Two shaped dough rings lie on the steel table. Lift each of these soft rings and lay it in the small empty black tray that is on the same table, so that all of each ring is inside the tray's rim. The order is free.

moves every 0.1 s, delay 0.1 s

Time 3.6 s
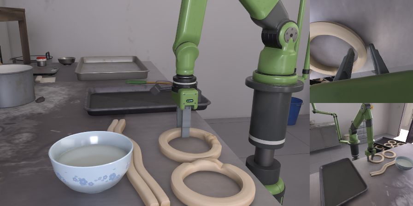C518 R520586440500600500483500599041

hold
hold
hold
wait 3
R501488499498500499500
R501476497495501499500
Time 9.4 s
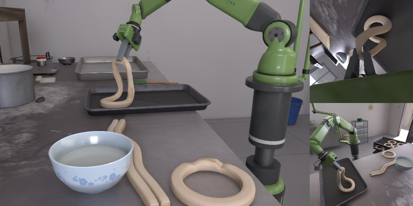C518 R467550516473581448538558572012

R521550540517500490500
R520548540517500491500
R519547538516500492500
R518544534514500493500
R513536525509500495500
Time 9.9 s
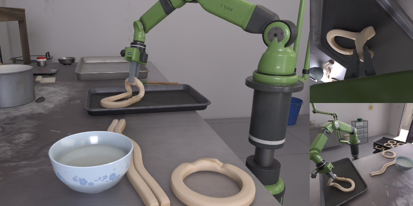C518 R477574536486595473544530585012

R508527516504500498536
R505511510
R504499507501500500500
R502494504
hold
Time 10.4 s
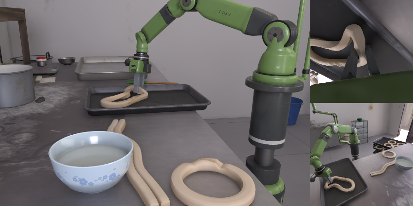C518 R482584544490598481545521587028

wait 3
R500500500
hold
hold
R501487503
R503473503
R507463493499501498500
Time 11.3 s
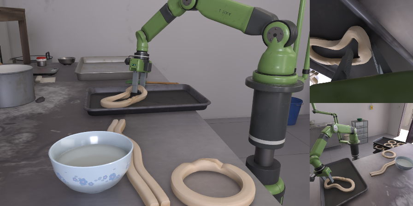C518 R482582545490598482545521587048

R512463478497502495500
R516465462496503492500
R518471453496504491504
R519480446496504491500
R520487444495504490509
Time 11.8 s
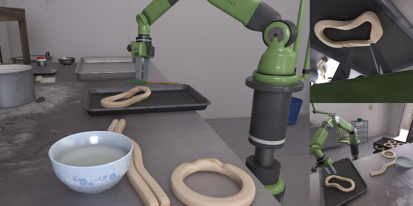C518 R488565533498598478550520584048

R520494441495503490500
R520498442495503490505
R520501441495504491500
R520501441495504491505
R520502441495504491500
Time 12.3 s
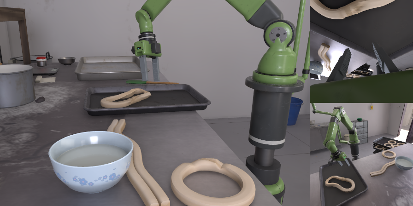C518 R498562505511595471558517579062

R520501441495504490505
R520501441495504490500
R519501442495503491505
R519501442495503491500
R519500441495504491506
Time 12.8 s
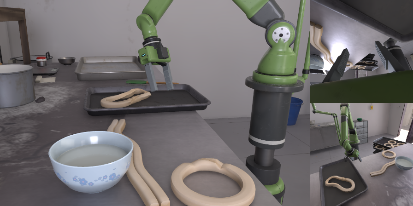C518 R508562476524590463566513574077

R519500441495504490500
R519500441495504490505
R519501441495504491500
R519501442495504491505
R519500441495504491500
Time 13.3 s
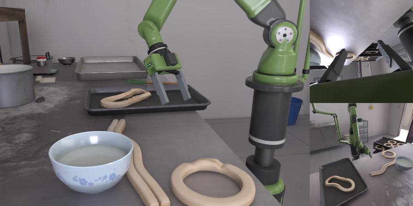C518 R518562447535582455572507569088

R519500441495504491505
R518500441495504491500
R518500441495504491504
R518501441495504491500
R518503442496503492500
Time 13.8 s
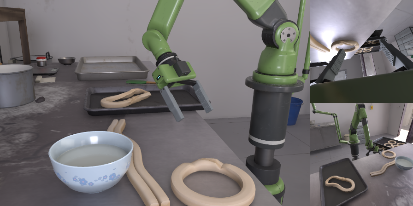C518 R527563419544573447577500564102

R517508443496502494500
R516513446497502496500
R513515455
R509512467
R504507482
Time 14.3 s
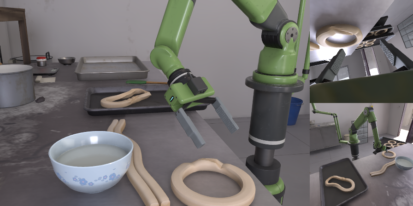C518 R536567392549566442579495561102

hold
R499501499
hold
hold
R498512501501500501500
R498524502
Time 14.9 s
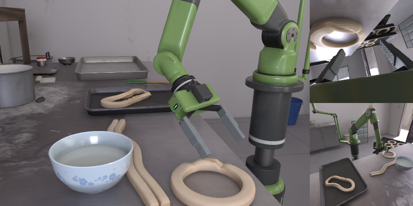C518 R538569388548565442579496561102

R498530501501500501500
R498526502501500501500
R497518505503500503500
R494510509506500505491
R490505513508500507500
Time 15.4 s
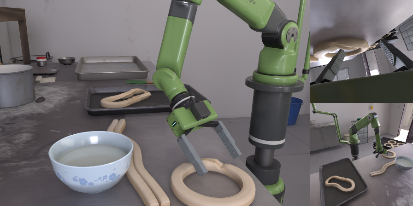C518 R537580389547568444579496561102

R487503516510500508476
R482504520512500510500
R479505524515500511467
R475506527516501513500
R474506528516500513485
